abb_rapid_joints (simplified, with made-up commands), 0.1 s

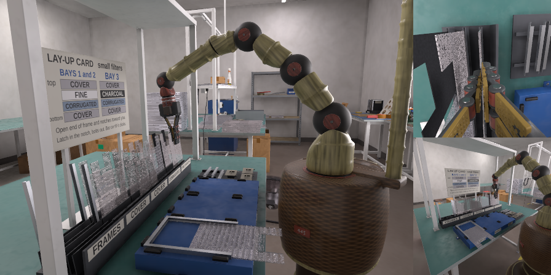R joints 64 36 8 75 -1 69 -101, 321 -601 921, -8 11 -99, -61 78 13, 0. Torso joints 108. Base. Camera 1003 461 1152, -63 -76 -17, -77 64 -2
MoveAbsJ [63.7,35.6,7.5,74.7,-1.4,69.4,-101.3], v10, fine, tool0;
g_MoveTo 0.0;
Set_torso [108.1];
Set_base [0.0,0.0,0.0];

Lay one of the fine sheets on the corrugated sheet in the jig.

MoveAbsJ [63.6,35.4,6.9,73.9,-1.3,71.0,-101.3], v80, fine, tool0;
g_MoveTo 0.1;
